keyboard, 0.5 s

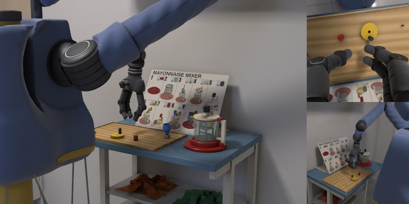R -92 407 1803, -8 100 3, -72 -8 69, 26, tips 0 -25 177, 15 24 178, -15 24 178. Camera 514, 0 19 98, 100 0 0

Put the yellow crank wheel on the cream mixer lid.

> a40 f26 w13 e4
